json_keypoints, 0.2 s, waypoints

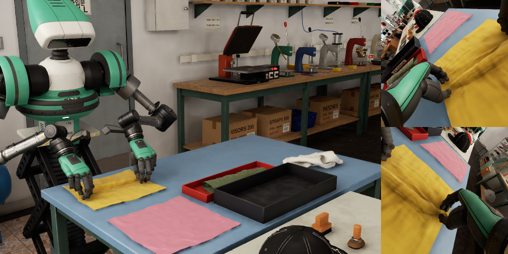R 433 -131 14, 1 2 -100, 99 11 1, 11, tips 16 36 122, 23 62 124, 6 62 124, -10 40 58, -21 40 53. L 433 93 15, 1 -1 -100, -100 9 -1, 21, tips 15 -30 124, 24 -65 125, 6 -66 125, -10 -41 66, -21 -39 59. Base. Camera 1678 -725 555, -74 63 -23, 65 76 -1
{"right": {"points": [432.4, -133.6, 133.6, 417.8, -133.2, 13.5, 448.8, -129.8, 13.8], "thumb": [15.6, 35.8, 122.3], "index": [23.1, 61.6, 124.3], "middle": [6.1, 62.4, 123.7], "ring": [-9.9, 40.0, 58.2], "little": [-21.2, 39.8, 52.8]}, "left": {"points": [432.4, 94.3, 135.1, 412.9, 94.7, 15.0, 453.5, 91.1, 15.3], "thumb": [15.2, -29.8, 124.2], "index": [23.9, -65.5, 125.4], "middle": [6.1, -65.5, 125.2], "ring": [-9.6, -40.5, 65.8], "little": [-21.2, -38.9, 59.2]}, "base": [0.0, 0.0, 0.000]}

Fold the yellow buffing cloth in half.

{"right": {"points": [432.6, -133.8, 129.1, 411.7, -134.3, 9.1, 453.2, -129.6, 9.2], "thumb": [14.6, 27.8, 124.3], "index": [24.1, 65.6, 125.3], "middle": [6.1, 66.4, 124.7], "ring": [-9.9, 39.0, 62.2], "little": [-21.2, 38.8, 57.8]}, "left": {"points": [432.8, 93.9, 131.9, 421.2, 93.8, 11.8, 445.4, 91.6, 11.9], "thumb": [16.2, -42.8, 120.2], "index": [22.9, -58.5, 123.4], "middle": [6.1, -58.5, 123.2], "ring": [-9.6, -40.5, 62.8], "little": [-20.2, -38.9, 56.2]}}
